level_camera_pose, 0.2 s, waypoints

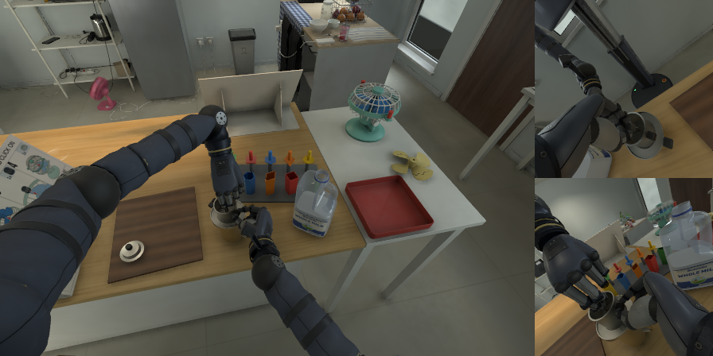R -78 605 413, -72 42 55, 61 0 79, 1, tips 14 35 124, 16 57 125, 7 45 63, -10 43 56, -22 42 51. L -113 578 436, 4 100 4, -25 -3 97, 2, tips 14 -35 124, 22 -60 127, 5 -44 121, -10 -43 56, -22 -42 51. Base. Head 10 48. Camera 1621, 0 74 67, 100 0 0
R480651353428542555561500579001t500500500i500500500m500500500r500500500l500500500 L472645359504600504475497597002t500500500i500500500m500500500r500500500l500500500 B500500500 E500500

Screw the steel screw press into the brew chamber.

R481652353428542556561500579000t505525490i505476488 L471645359504600505474496597000t504481493i499518494m500501499l501501501
